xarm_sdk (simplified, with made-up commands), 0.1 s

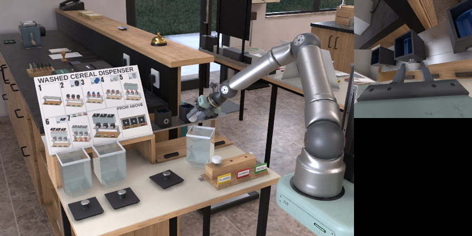R 112 -658 165, 41 -58 -70, -87 -1 -50, 38. Base. Camera 922 714 809, -43 -82 -38, -88 47 0
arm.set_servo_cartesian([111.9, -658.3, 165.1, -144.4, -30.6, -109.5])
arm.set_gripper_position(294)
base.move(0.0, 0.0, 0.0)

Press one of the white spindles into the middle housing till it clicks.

arm.set_servo_cartesian([112.0, -657.0, 164.4, -144.5, -30.5, -109.6])
arm.set_gripper_position(217)
